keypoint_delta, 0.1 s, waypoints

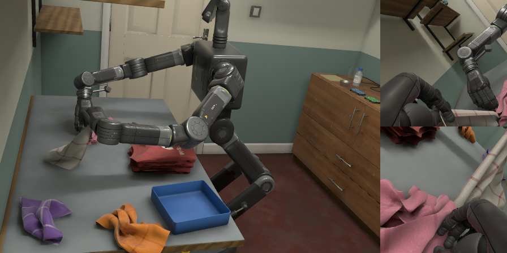R -345 769 1581, 1 100 -7, 29 -7 -95, 10, tips 16 41 122, 21 72 127, 4 60 124, -12 56 121, -28 58 109. L -266 617 1315, -32 75 58, 36 67 -65, 0, tips 6 -61 117, 22 -49 123, 3 -72 128, -12 -55 121, -28 -57 109. Base. Camera 784, 5 40 92, 99 -13 0

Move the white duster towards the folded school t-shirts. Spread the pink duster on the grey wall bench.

R499514502498500521501503512t499490502i500492498m500505501r500509500l500508500 L500515495501504497498497503t514479486i497512493m502517493r500500501l500500500 B500500500
